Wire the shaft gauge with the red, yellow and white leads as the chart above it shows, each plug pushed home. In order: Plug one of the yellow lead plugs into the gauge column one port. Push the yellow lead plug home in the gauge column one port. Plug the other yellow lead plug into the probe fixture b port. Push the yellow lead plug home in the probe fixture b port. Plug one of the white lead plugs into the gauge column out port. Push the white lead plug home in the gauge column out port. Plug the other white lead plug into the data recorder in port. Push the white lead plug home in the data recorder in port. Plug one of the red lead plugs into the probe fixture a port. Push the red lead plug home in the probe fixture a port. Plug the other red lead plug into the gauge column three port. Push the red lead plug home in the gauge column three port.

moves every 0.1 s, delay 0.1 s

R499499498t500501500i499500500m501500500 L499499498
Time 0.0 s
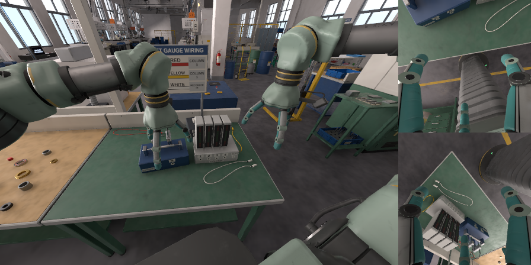C538 R559565339500600500409500460142t500418647i571541647m429541647e611503291 L474575330500600500591500541142t500582647i571459647m429459647e418524287 E476537

Rt500509500i492496500m508496500 L492499494
Rt500512500i490494500m510494500 L481499487
Rt500511500i491494500m509494500 L464499477
R499498498t500508499i491495499m509495499 L448498468
Rt500506500i491495500m509495500 L436498461
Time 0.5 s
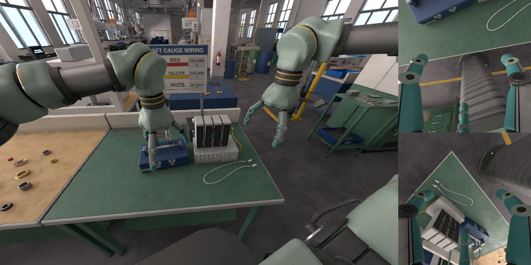C538 R559565339500600500409500460125t500429647i561535647m439535647e610503291 L470575328500600500591500541142t500582647i571459647m429459647e414524285 E476537

Rt500505500i491495500m509495500 L430498457
Rt500506500i490494500m510494500 L428499456
Rt500507500i490494500m510494500 L428500456
Rt500508500i490494500m510494500 L428500456
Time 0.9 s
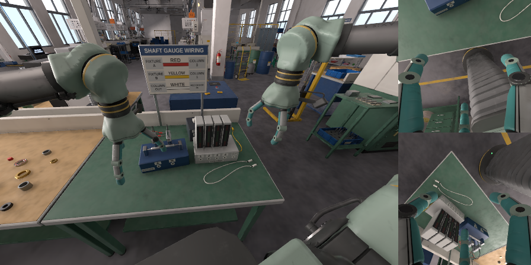C538 R559565339500600500409500459105t500436647i551529647m449529647e611503291 L451575317500600500591500541142t500582647i571459647m429459647e395524274 E476537

Rt500508500i490494500m510494500 L429499455e447508441
Rt500508500i490494500m510494500 L428499455
Rt500508500i490494500m510494500 L428499455
Rt500508500i489494500m511494500 L427499455
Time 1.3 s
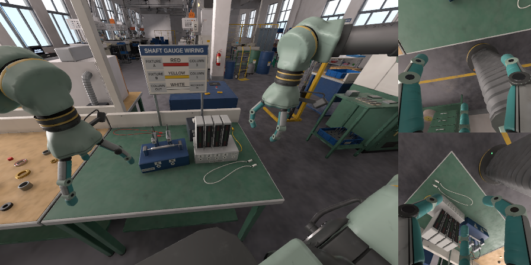C538 R559565339500600500409500460080t500446647i539522647m461522647e611503291 L430575304500600500591500541142t500582647i571459647m429459647e378526256 E476537

Rt500511500i489494500m511494500 L428499455
Rt500512500i489494500m511494500 L428499456
Rt500512500i489494500m511494500 L429499456
Rt500512500i495497500m505497500 L432499458
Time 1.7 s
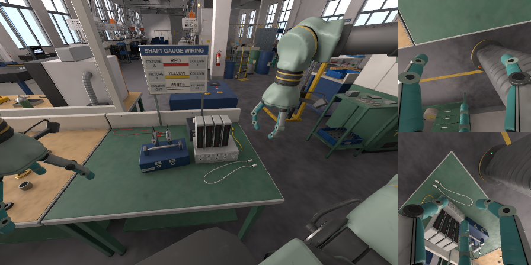C538 R559565339500600500409500460054t500458647i527516647m473516647e611503291 L408575292501600500591499541142t500582647i571459647m429459647e367528235 E476537

Rt500512500i495497500m505497500 L438499462
Rt500512500i497498500m503498500 L449500468
Rt500503499i494497498m506497498 L460500475
Rt500510496i484491493m516491493 L473499483
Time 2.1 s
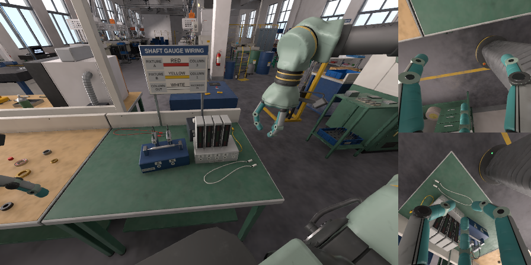C538 R559565339500600500409500460035t500471647i521512647m479512647e611503291 L390575282501600500591499541142t500582647i571459647m429459647e362532216 E476537

Rt500503499i496498498m504498498 L485499490
Rt500510497i491494495m509494495
Rt500499502i508504503m492504503
Rt500500501i501500501m499500501
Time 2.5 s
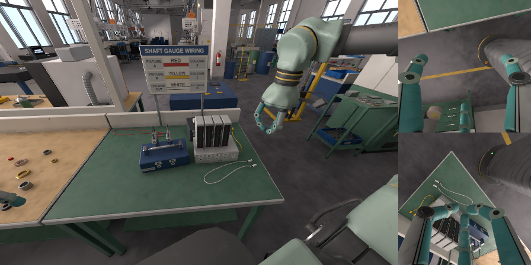C538 R559565339500600500409500460015t500480645i511507643m489507643e611503292 L382576276501600500591500541142t500582647i571459647m429459647e361533211 E476537

Rt500497502i508505504m492505504
Rt500499501
hold
R501498498 L501498498
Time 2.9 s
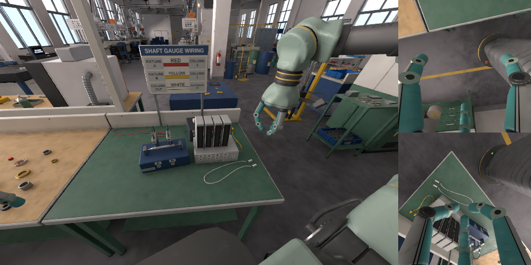C538 R559565339500600500409500460021t500480646i515509645m485509645e611503291 L381576276500600500591500541142t500582647i571459647m429459647e361533211 E476537

R501498497
hold
R501498498 L501498498
hold
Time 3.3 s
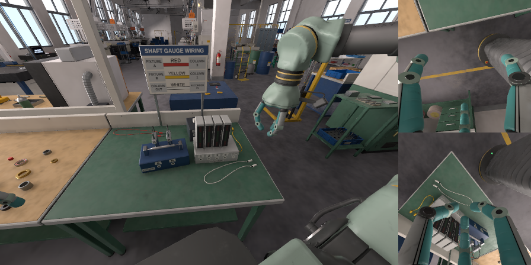C538 R559565339500600500409500459026t500479646i518510646m482510646e611503291 L381575276500600500591500541142t500582647i571459647m429459647e361533211 E476537

hold
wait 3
R500499499500499501500
R500500499501498503500e501501500
R499501500501496505500
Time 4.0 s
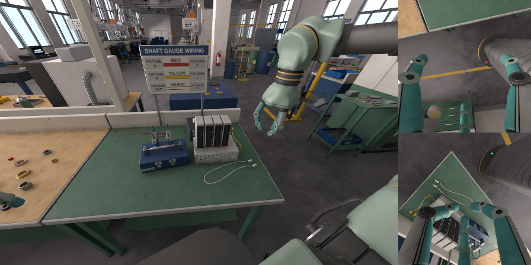C538 R559565339500600500409500459026t500479646i518510646m482510646e611503291 L382575276500600500591500541142t500582647i571459647m429459647e361533210 E476537

R498502501501495507500e504503497
R497504502502493509500e506505496
R495504504503492512500e506505495
R493504505504490515500e510508494
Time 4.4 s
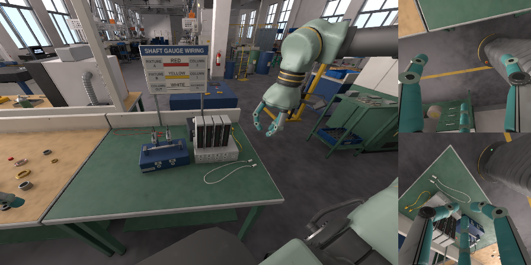C538 R558566340493600501411494454026t500479646i518510646m482510646e613504290 L382575276500600500591500541142t500582647i571459647m429459647e361533210 E476537

R492504507505489517500e512510493
R491504509507488519500e513512493
R490503511509488521500e514514492
R488501514512488523500e515516491
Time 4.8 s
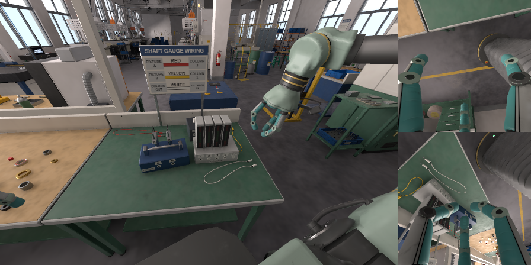C538 R555567342475597504419482444026t500479646i518510646m482510646e616507288 L382575276500600500591500541142t500582647i571459647m429459647e361533211 E476537

R487499517515488525500e516519491
R487496521518489526500e517521491
R488494524520491527500e517523491
R490491528523494527500e517525492
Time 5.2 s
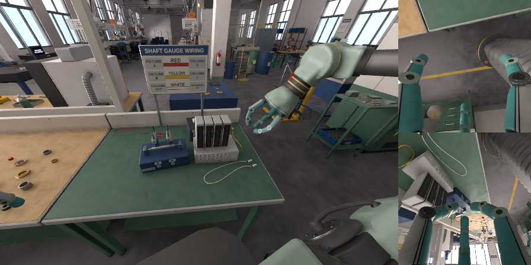C538 R551567348451586513433472431026t500479646i518510646m482510646e621512284 L382575276500600500591500541142t500582647i571459647m429459647e361533211 E476537

R493489532525497527500e517527493
R498487537528501526500e517529494
R504486541529504524500e516530495
R511487544530509522500e515532496
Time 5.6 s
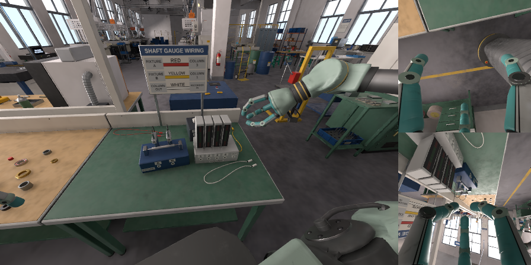C538 R548563359429564530443474422026t500479646i518510646m482510646e627520281 L382575276500600500591500541142t500582647i571459647m429459647e361533211 E476537

R518490547530513519500e513533498
R525494549529518515500e512534500
R532500550528522511500e510534502
R539507550525525506500e508535505
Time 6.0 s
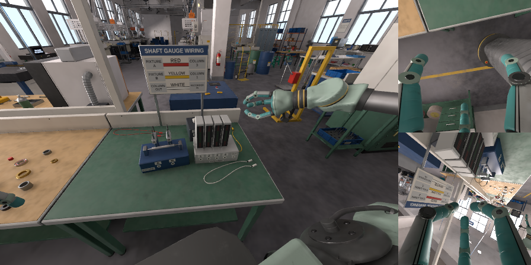C538 R551560372424539552439485422026t500479646i518510646m482511646e631529280 L381575276500600500591500541142t500582647i571459647m429459647e361533211 E476537

R544516548522528502500
R549525544518530497500e504532508
R551534539513531492500e502530510
R552543533508531488500e501530511
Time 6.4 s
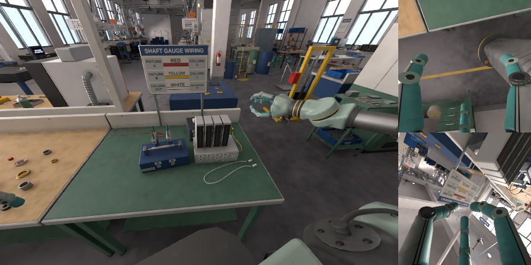C538 R566564389443519580419501441026t500479646i518511646m482511646e633540281 L381575276500600500591500541142t500582647i571459647m429459647e361533211 E476537

R551552527503531483500e499530514
R550559520498529479500e497528516
R546563512494527476500e496525517
R543566505489524473500e495523518
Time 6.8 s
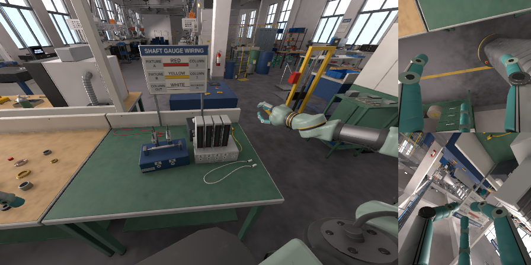C538 R582579399473522594406517469026t500479646i518511646m482511646e634548284 L381575276500600500591500541142t500582647i571459647m429459647e361533211 E476537

R538565498486521471500e494521519
R534564492483518470500e493519520
R530561486481515469500e492517520
R527556481479512469500e492515519
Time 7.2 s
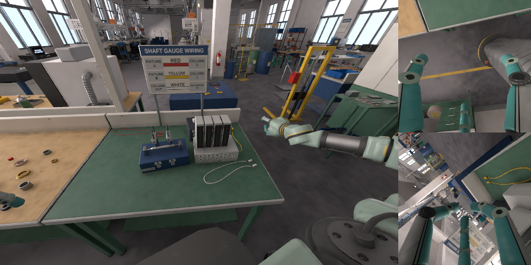C538 R595600399502538592410541485026t500479646i518511646m482511646e632555289 L381575276500600500591500541142t500582647i571459647m429459647e361533210 E476537

R523551478478509469500e491514518
R521545476477506470500
R518539476477503472500
R517532476478502474500
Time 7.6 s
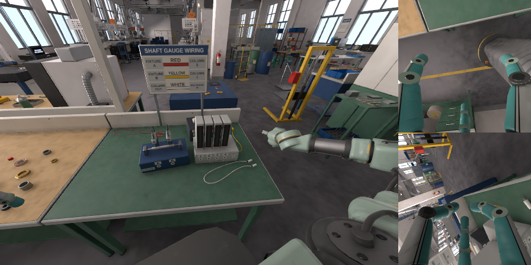C538 R602616392525554581425564481026t500479646i518511646m482511646e630558293 L382575276500600500591500541142t500582647i571459647m429459647e361533210 E476537

R514527477479500476500
R513522478481500478500e493507513
R510517480483499480500e493506513
R509513483485499483500e494504512
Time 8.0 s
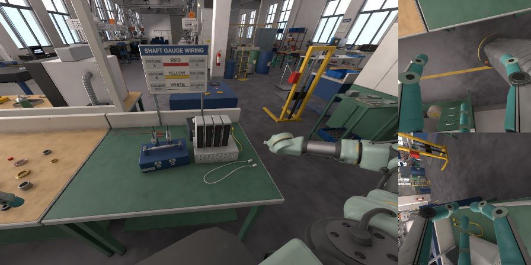C538 R607624386538561569441574468026t500479646i518511646m482511646e628561297 L382575276500600500591500541142t500582647i571459647m429459647e361533210 E476537

R507509485487498485500e494500511 Le501500502
R506507488489498488500
R505503490492498491500
R504501493494499494500
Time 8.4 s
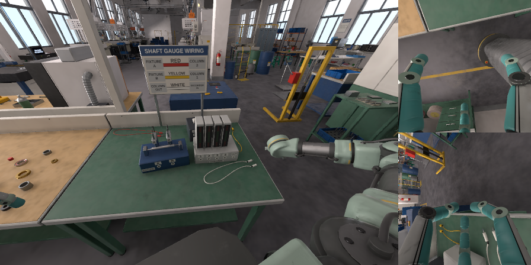C538 R610629381548564560455577455026t500479646i518511646m482511646e627562299 L382575276500600500591500541142t500582647i571459647m429459647e361533210 E476537

R502500495
hold
hold
hold
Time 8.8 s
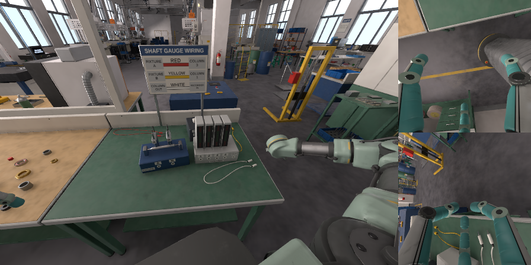C538 R611629380550564558458577451026t500479646i518511646m482511646e626562300 L382575276500600500591500541142t500582647i571459647m429459647e361533210 E476537

hold
hold
R499498499
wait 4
B498496505
B495488513
B490477524
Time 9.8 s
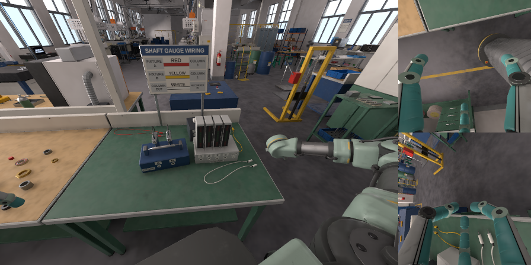C538 R610629380550564558458577451026t500479646i518511646m482511646e627562300 L382575276500600500591500541142t500582647i571459647m429459647e362533210 E476537

R504500499 B486468533
B483459543
B481451551
B478444558
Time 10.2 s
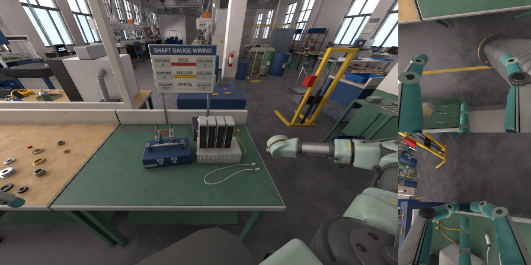C538 R611629380550564558458577452026t500479646i518511646m482511646e626562298 L382575276500600500591500541142t500582647i571459647m429459647e360532213 E476537

B476439564
B475435569
B474431573
B474429574
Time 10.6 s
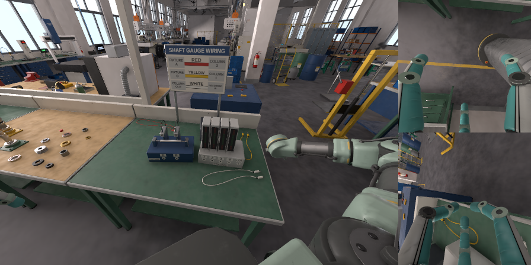C538 R610629380550564558458577452026t500479646i518511646m482511646e625562298 L382575276500600500591500541142t500582647i571459647m429459647e358533214 E476537

B473429574
B474430573
B474433571
B476437567
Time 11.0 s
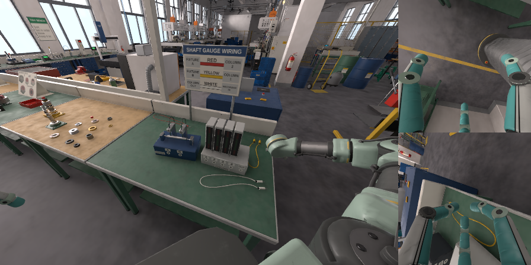C538 R610629380550564558458577452026t500479646i518511646m482511646e624562298 L381575276500600500591500541142t500582647i571459647m429459647e357533215 E476537

B477442561
B480449553
B483457545
B486465537
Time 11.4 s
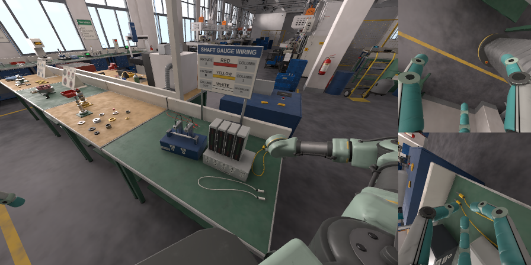C538 R609629380550565558458576451026t500479646i518511646m482511646e624562299 L381575276500600500591500541142t500582647i571459647m429459647e358533213 E476537

B489474528
B493484518
hold
hold
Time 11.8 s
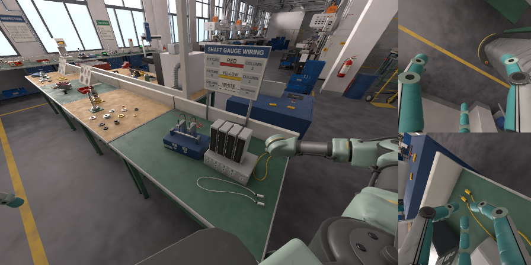C538 R609629380550565558458576451026t500479646i518511646m482511646e624562300 L381575276500600500591500541142t500582647i571459647m429459647e359533211 E476537

hold
hold
hold
hold
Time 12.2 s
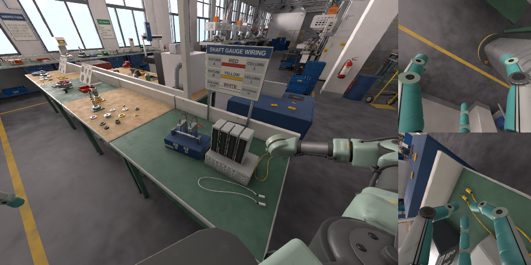C538 R610629380550564558458577451026t500479646i518511646m482511646e627562300 L382576276500600500591500541142t500582647i571459647m429459647e362533210 E476537

hold
hold
hold
R499499500
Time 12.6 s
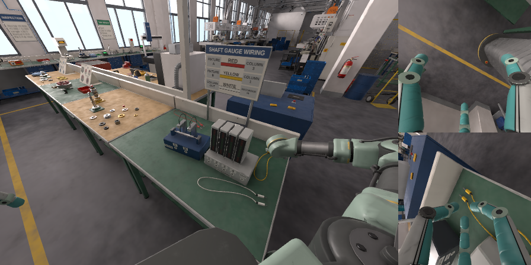C538 R610629380550564558458576451026t500479646i518511646m482511646e626562300 L381575276500600500591500541142t500582647i571459647m429459647e361533210 E476537

R500506506
R501515514500499500500
R503528525500496500500
R506537533500493500500
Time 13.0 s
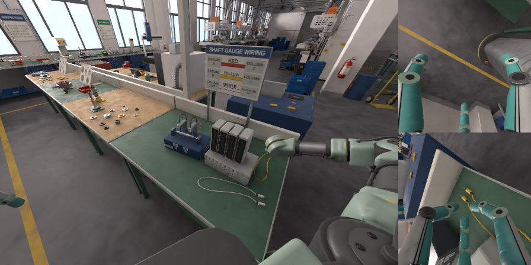C538 R610632382550564558458576451026t500479646i518511646m482511646e625562302 L382575276500600500591500541142t500582647i571459647m429459647e361533211 E476537

R506539535500492500500
R506537532500492500500
R504531526500493500500
R503523519501494500500
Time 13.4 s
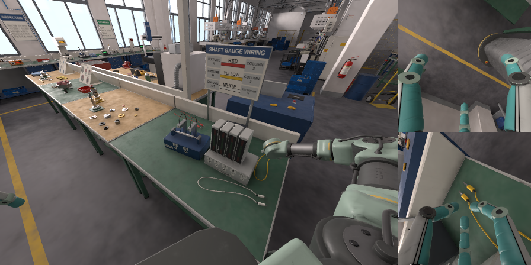C538 R612643393545565561462576448026t500479646i518511646m482511646e621566308 L382575276500600500591500541142t500582647i571459647m429459647e361533210 E476537

R502514511
R501507505
hold
hold
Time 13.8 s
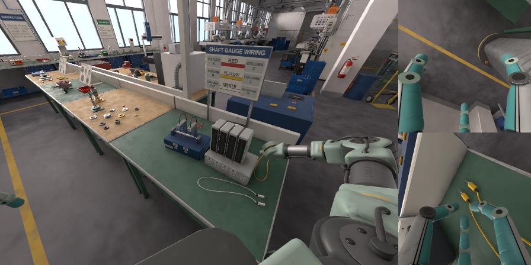C538 R613648397543564563464577447026t500479646i518511646m482511646e618568311 L382575276500600500591500541142t500582647i571459647m429459647e361533210 E476537

hold
R500498499
hold
R501498499
R501498499499500499500
hold
R501498499
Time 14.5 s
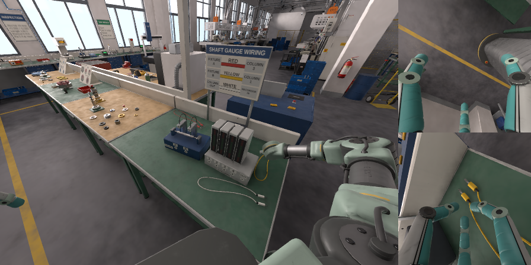C538 R613649397543564563464577447026t500479646i518511646m482511646e617569311 L382575276500600500591500541142t500582647i571459647m429459647e361533210 E476537

R500498499500500500500
hold
R500498498
hold
R501499499
R503501505500501500500
R507503511500502500500
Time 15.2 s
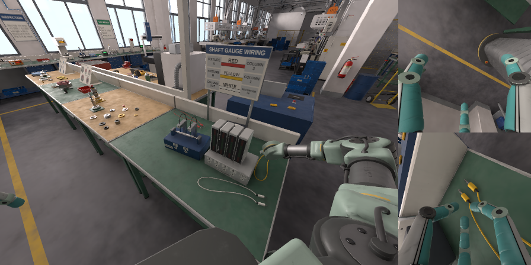C538 R613649397543564563464577446026t500479646i518511646m482511646e618568311 L382575276500600500591500541142t500582647i571459647m429459647e361533210 E476537

R511507519500503500500
R515510524
R516514526501503500500
R515516524
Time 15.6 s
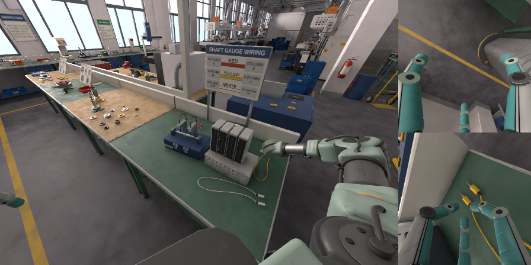C538 R616651402545565562463576447026t500479646i518511646m482511646e615570314 L382575276500600500591500541142t500582647i571459647m429459647e361533210 E476537

R512517518501502500500
R508517512
R504515506
R502513502
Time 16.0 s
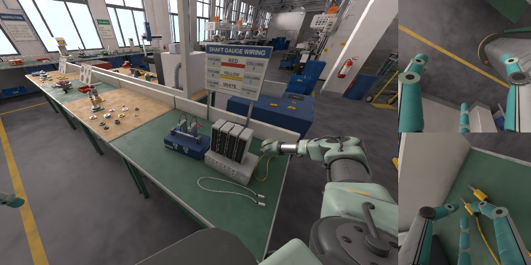C538 R620656408546564562462577449026t500479646i518511646m482511646e609574318 L382575276500600500591500541142t500582647i571459647m429459647e361533210 E476537

R500509500
R500506498t500504500i497498500m503498500
R500504498t500510500i496498500m504498500
R499502498t500505500i496498500m504497500
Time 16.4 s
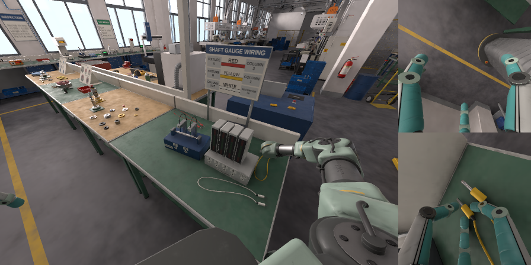C538 R621660409546564562462577449025t500480646i518510646m482510647e607577320 L382575276500600500591500541142t500582647i571459647m429459647e361533210 E476537

R499502498t500505500i496498500m504498500
Rt500503500i496498500m504498500
R499501498i498500500m500501500
Rt500503499i494499498m505498498
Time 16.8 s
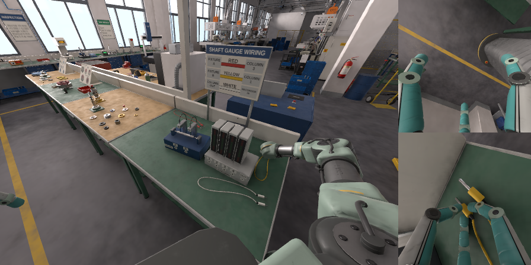C538 R620661409546564562462577449014t500487647i515506647m486507647e607577320 L382575276500600500591500541142t500582647i571459647m429459647e361533210 E476537

Rt500506497i490496495m510496495
Rt500506497
Ri490497496
hold
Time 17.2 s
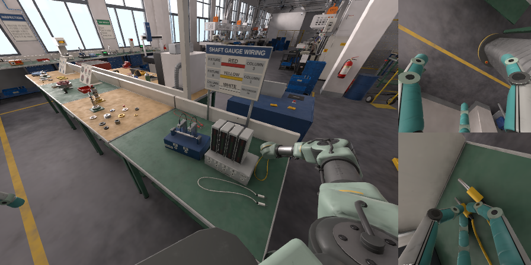C538 R620661409546564562462577449010t500490646i513504646m487505646e607577320 L382575276500600500591500541142t500582647i571459647m429459647e361533210 E476537

R500497498
R500493498e499494503
R500485499e503491500
R500478499e506487498
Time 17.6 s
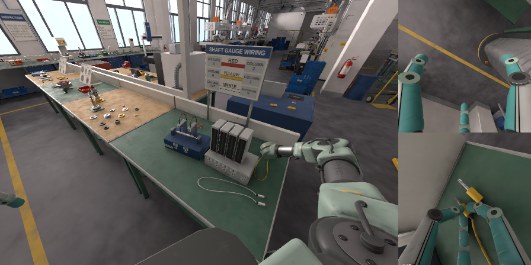C538 R620661408546564562462577449009t500491645i513504646m487505646e607577320 L382575276500600500591500541142t500582647i571459647m429459647e361533210 E476537

R500480499
hold
R500493498
hold
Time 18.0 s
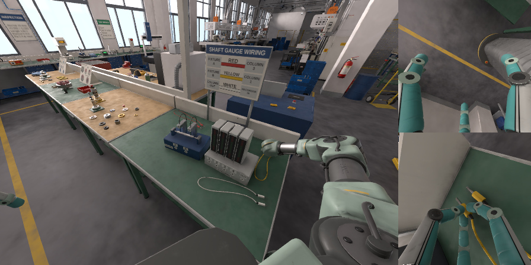C538 R620656408546564562462577449008t500492645i513505646m487505646e609574319 L382575276500600500591500541142t500582647i571459647m429459647e361533210 E476537

hold
hold
R496489488500502500500
R493478476500504501500
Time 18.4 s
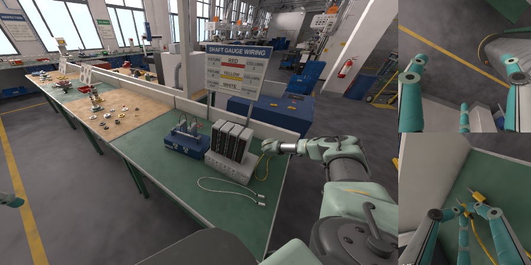C538 R620655408546564562462577449008t500492645i513505646m487505646e609573319 L382575276500600500591500541142t500582647i571459647m429459647e361533210 E476537

R487464458499507501500
R484454444499510501500
R479451433498513502500
R475453426498515502500
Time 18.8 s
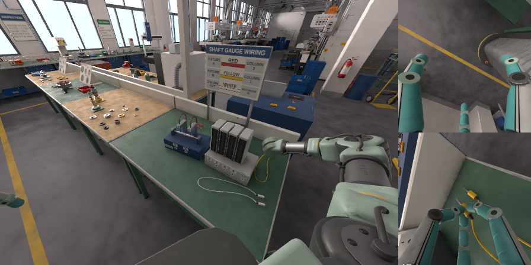C538 R617646397549565558457576451008t500492645i513505647m487505646e616569313 L382575276500600500591500541142t500582647i571459647m429459647e361533210 E476537

R470461422497516503500
R466470421496517503500
R460484421496516504500
R456497423495516504500 L500499499
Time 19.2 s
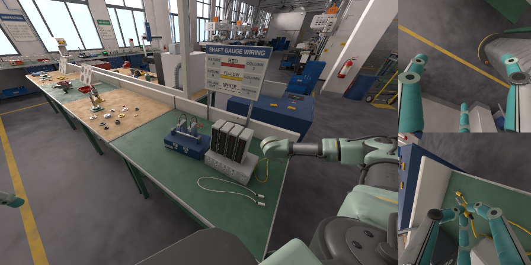C538 R608635374556568547447573457008t500492645i513505647m487505646e623564305 L382575276500600500591500541142t500582647i571459647m429459647e361533210 E476537

R450508425495514505500e485504520
R446514429495513505500e476510529
R440516433495510506500e467511537
R435515439496508506500e457514544
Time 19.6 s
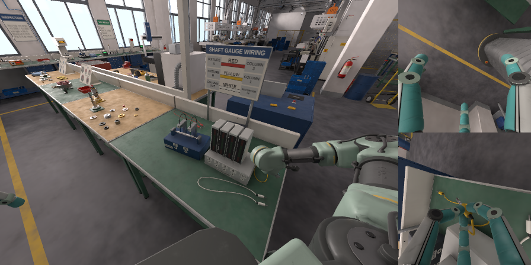C538 R593637352558573536438568462008t500492645i513505647m487505646e621564308 L382575276500600500591500541142t500582647i571459647m429459647e361533211 E476537

R427512448495506507500e445511552
R421509460496503506500
R416506478496500506500
R413505495497497504500
